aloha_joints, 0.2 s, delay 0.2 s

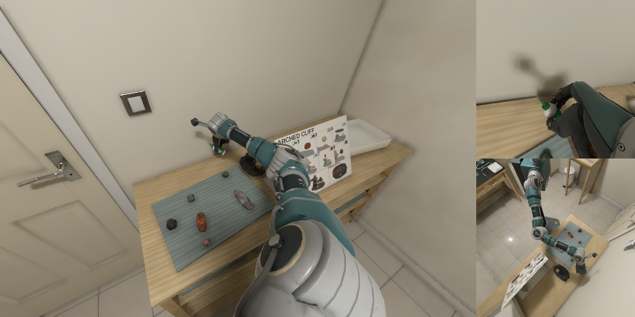R joints 36 61 -25 63 37 -67 64, 567 -617 116, 12 10 -99, 38 -92 -5, 25, tips 15 26 124, 24 65 125, 6 66 125, -10 43 56, -22 41 51. Torso joints 761. Base. Head -57 41. Camera 99 -78 670, 40 -63 -66, -84 -54 0
[0.635, 1.061, -0.444, 1.107, 0.643, -1.169, 1.112, 0.26, 0.015, 0.026, 0.124, 0.024, 0.065, 0.125, 0.006, 0.066, 0.125, -0.010, 0.043, 0.056, -0.022, 0.041, 0.051, 0.761, 0.000, 0.000, 0.000, -1.000, 0.720]

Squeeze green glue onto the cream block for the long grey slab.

[0.910, 0.980, -0.627, 0.785, 0.519, -1.362, 0.662, 0.10, 0.016, 0.043, 0.119, 0.023, 0.057, 0.123, 0.006, 0.059, 0.122, -0.010, 0.043, 0.055, -0.021, 0.041, 0.051, 0.761, 0.000, 0.000, 0.000, -0.998, 0.720]
